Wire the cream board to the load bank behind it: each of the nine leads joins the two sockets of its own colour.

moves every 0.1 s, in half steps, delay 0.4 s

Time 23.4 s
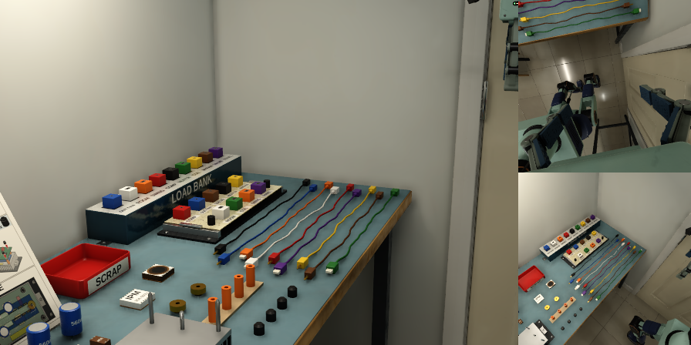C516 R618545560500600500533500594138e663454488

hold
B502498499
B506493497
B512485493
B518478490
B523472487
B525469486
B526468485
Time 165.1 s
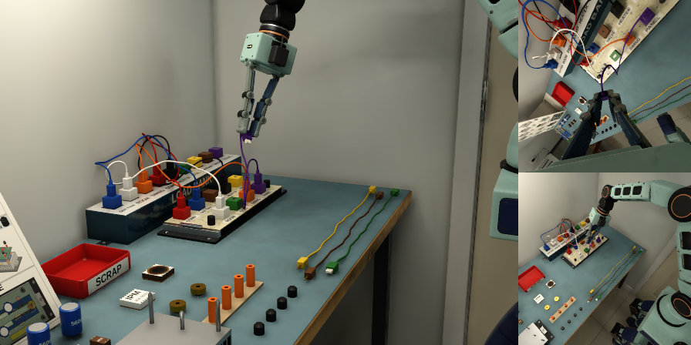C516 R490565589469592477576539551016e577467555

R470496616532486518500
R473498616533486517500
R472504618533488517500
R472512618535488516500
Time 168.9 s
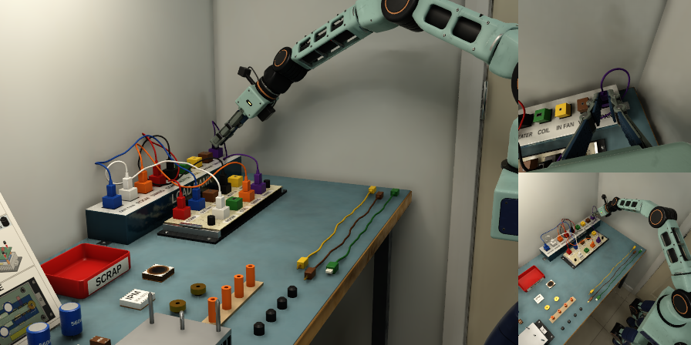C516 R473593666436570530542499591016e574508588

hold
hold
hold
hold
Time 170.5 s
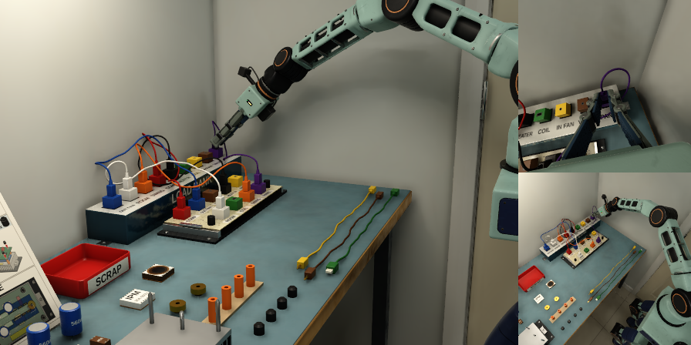C516 R473592666436571530542500591016e575508589

R500500500500500500497
R508486497501500502500
R517466492503500500500
R530440487508496491500
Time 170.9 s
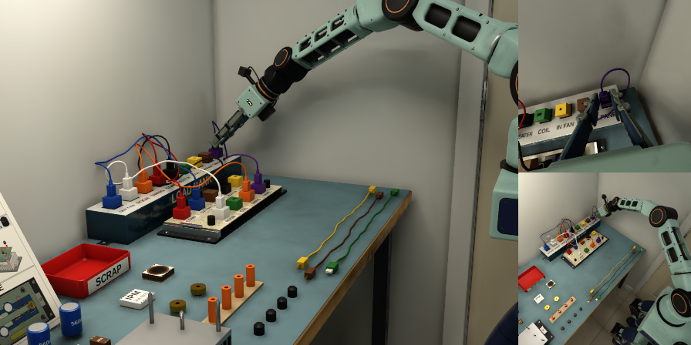C516 R473592666436571530542500591026e575508589

R541424478517488479500
R554428469524482469500
R566442462529478462500
R574468456530476457500
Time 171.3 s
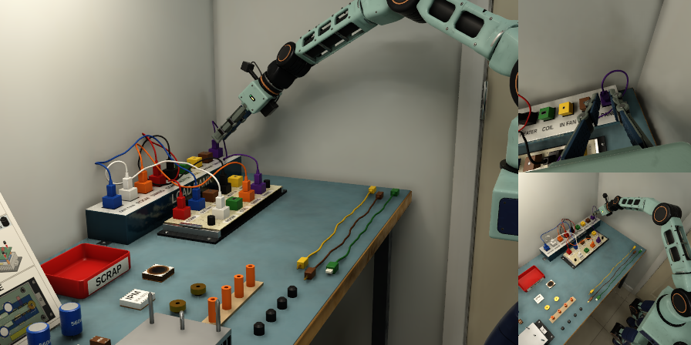C516 R476585665437571531541496591023e578499587

R580492454527476456500
R585506450527476456500
R588510450526474455500
R587514449522474453500
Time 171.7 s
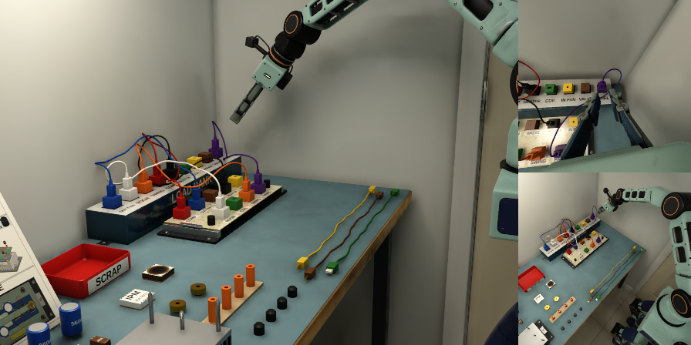C516 R492573655453579539518466592023e579480573

R585516450521474451500
R585520450519474453500
R585522450516474452500
R585526453515474451500
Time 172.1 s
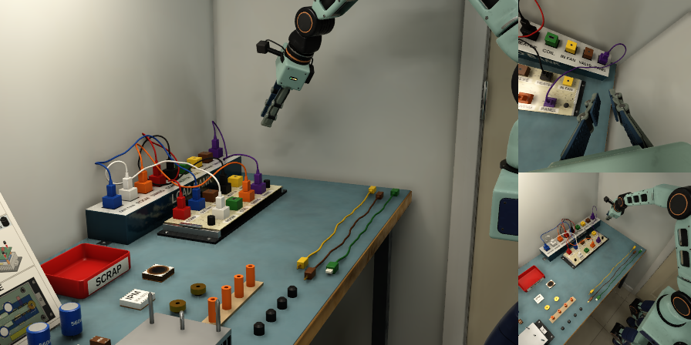C516 R508575646469583546491450586023e578468558

R585528453514474449500
R582534452511474449500
R580542456511474449500
R580552459508474448500
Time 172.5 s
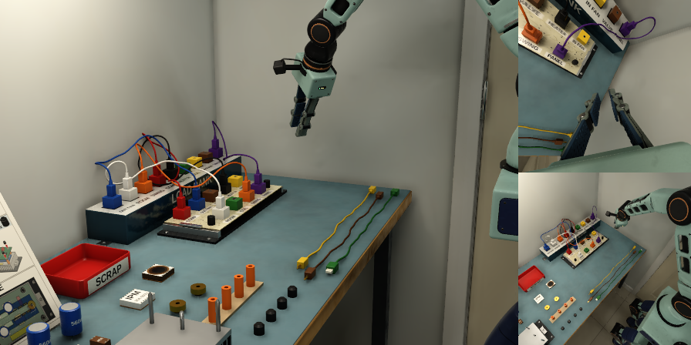C516 R527579635488584552456448573023e574464543

R574556461507476450500
R566562467505478451500
R556566475503480452500
R544564482502484460500e427574470
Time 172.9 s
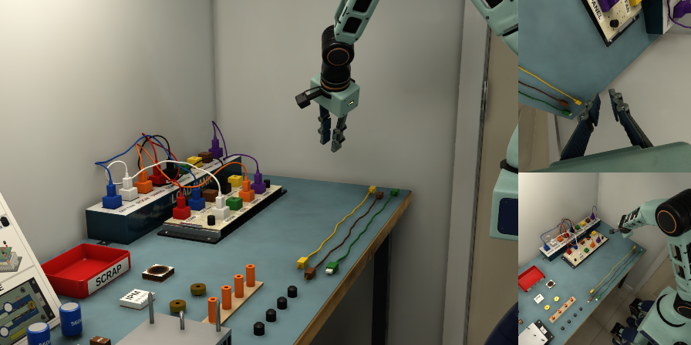C516 R546590624510580559423468556023e565466531

R531558488501490472500e440570478
R520544493501494484500
R509526498498498494500
R504510499499500498500
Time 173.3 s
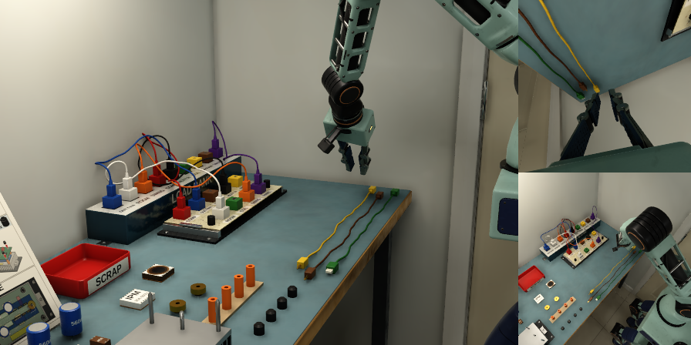C516 R557602619525573563411492544023e549480523

hold
hold
hold
hold
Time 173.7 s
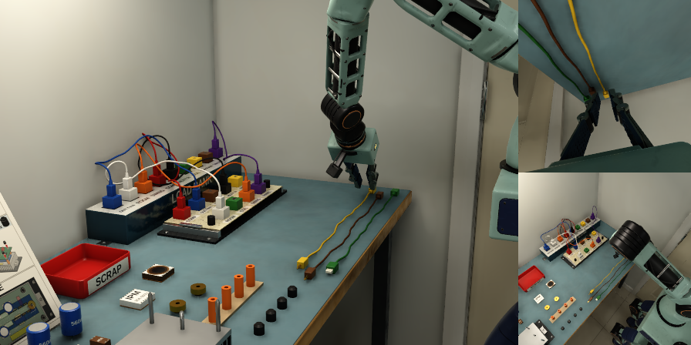C516 R560608618529571564409499542023e543488521

R505500509
R507502520
R512506531
R515510539502500499500
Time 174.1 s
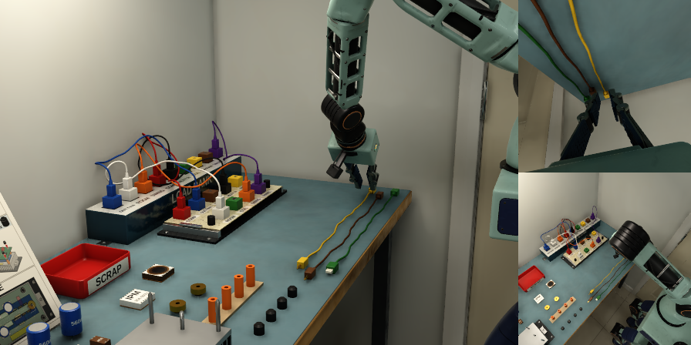C516 R560608618529571564409499542023e543488521

R515518539
R514526537
R509526525500500500500
R507520515
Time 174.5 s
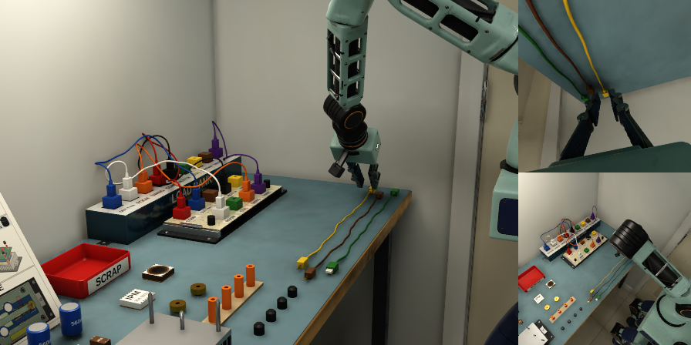C516 R563610626529571564409499542023e542490525

R502510506
hold
hold
R501504502500500500477
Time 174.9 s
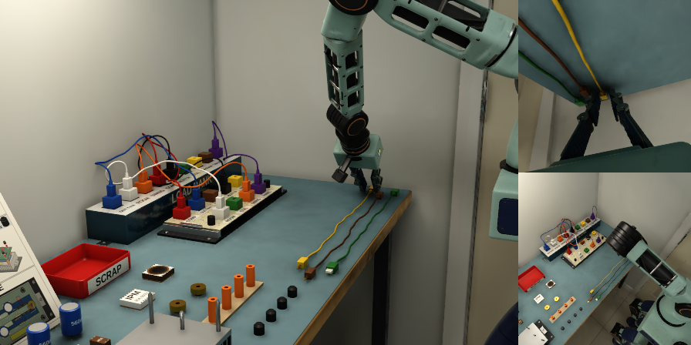C516 R564615630530571564409500542023e539497530

hold
hold
R497504502
hold
hold
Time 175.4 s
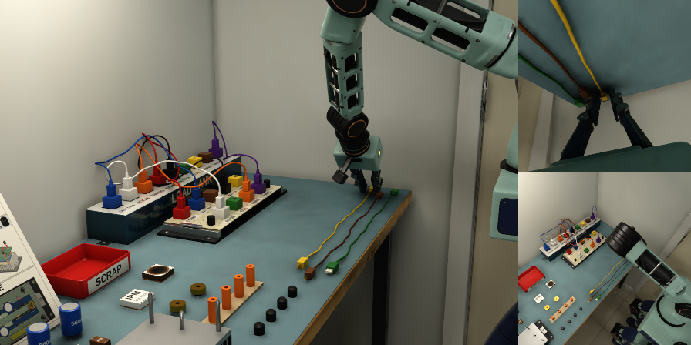C516 R565615630530571564410500543016e539497530

hold
hold
R492482499500502507500
R483458498501506514500
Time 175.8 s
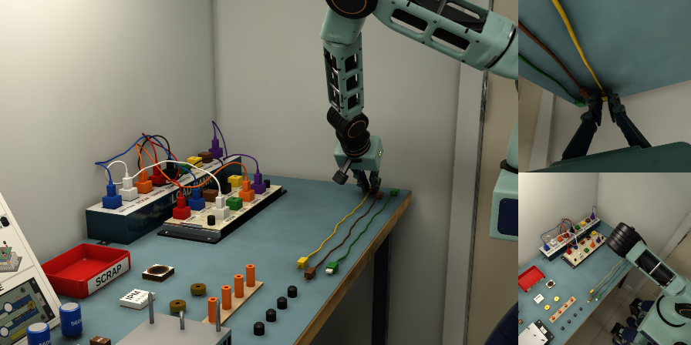C516 R565615630530571564409500543012e539497530

R476436495499512528500
R471430495498518540500
R461430495497522548500
R451434495495524549500
R439440496493526550500
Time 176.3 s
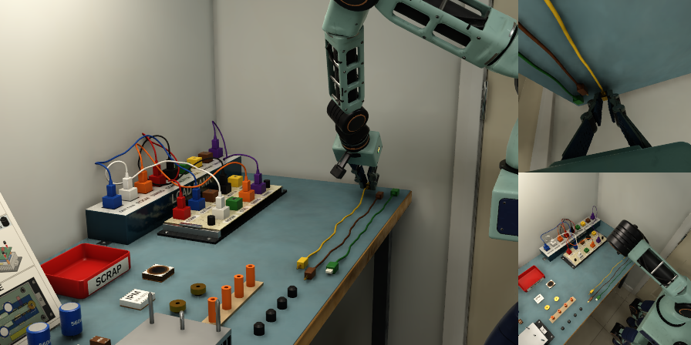C516 R561607630524574563412489547012e545487530

R433446498492526552500
R429454499491526550500
R426460502488526550500
R421468502485526549500
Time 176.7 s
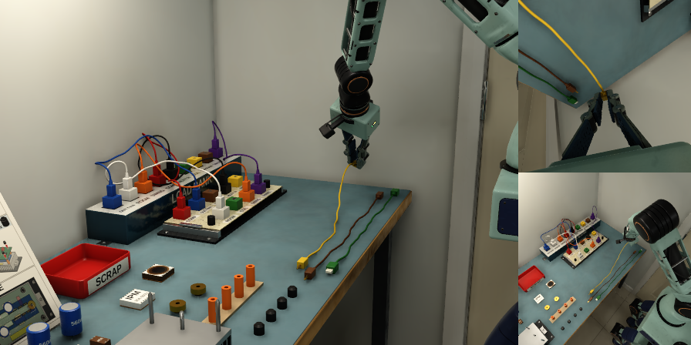C516 R553594629509581559428464560012e564468534

R421474502484526548500
R421480502481526547500
R420486504480526546500
R420490504478526547500
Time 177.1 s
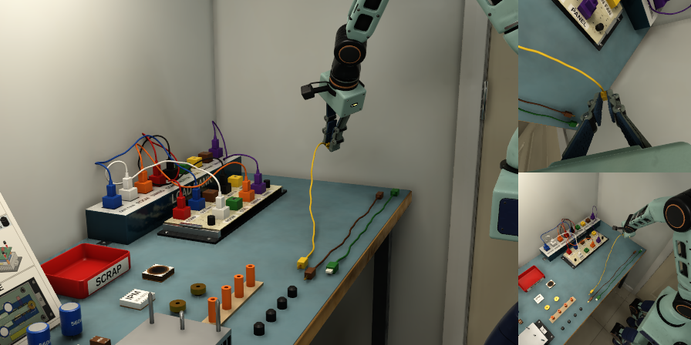C516 R537584629489584552459448575012e577461541

R417492503477526545500
R420494504476524544500
R417500503471526545500
R418512502468524544500
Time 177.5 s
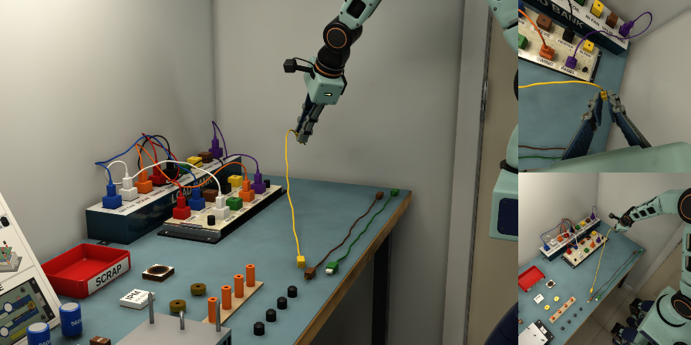C516 R517580629466583544499453588012e584462551

R427530503472522542500
R454564503474520535500
R478590501476514528500
R479576509488506517500
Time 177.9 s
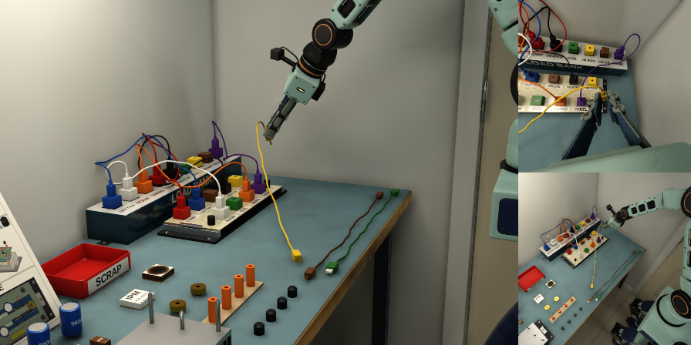C516 R499580630448578535529477593012e588468565

R471552515
R472528509500500500500
R481510505
R492502503
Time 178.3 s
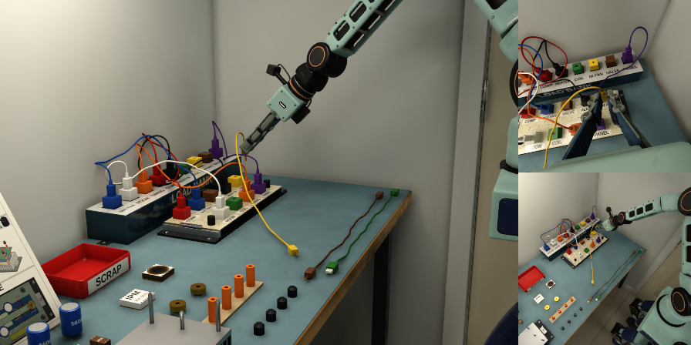C516 R491594632436571530542499591012e592483582

hold
hold
hold
hold
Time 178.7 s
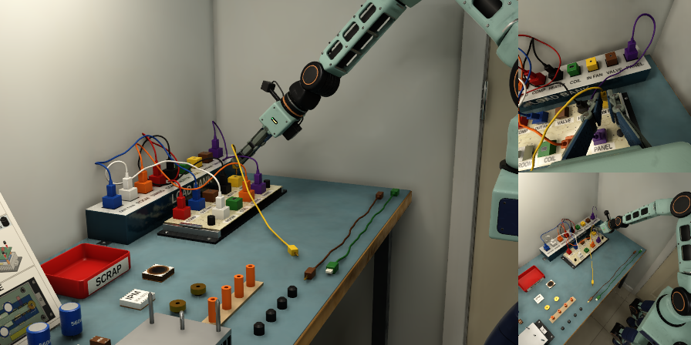C516 R486597634436570530542499591012e588487584

R500502500
R500504500498500501500
R500508500
R500508500
R500508500499500498500
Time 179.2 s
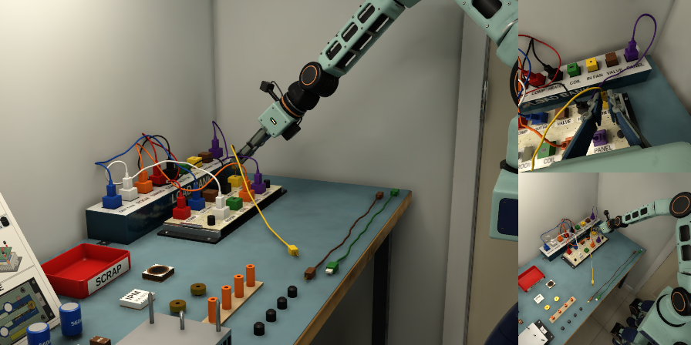C516 R486598634436571530542499591012e588487584

R502510499
R502512499
R502514499499500498500
R502516499
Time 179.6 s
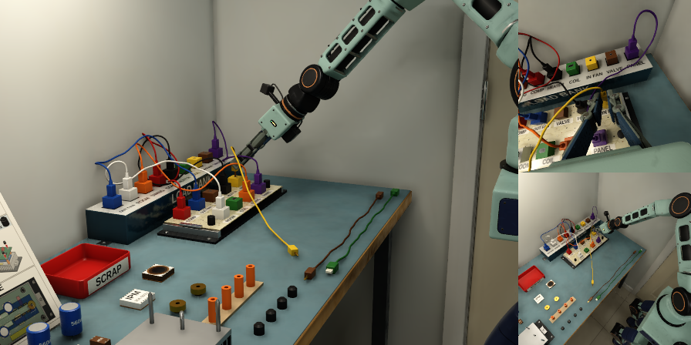C516 R486599634436571530542500591012e588489585

R503520498498500497500
R504518499
R504520499496500495500
R506524498
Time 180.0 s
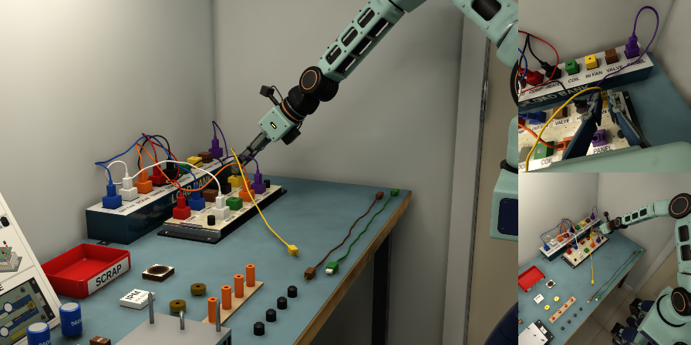C516 R486601634436571529542500591012e587490586

R506528498498500494500
R506532498
R508528497497500492500
R508534497
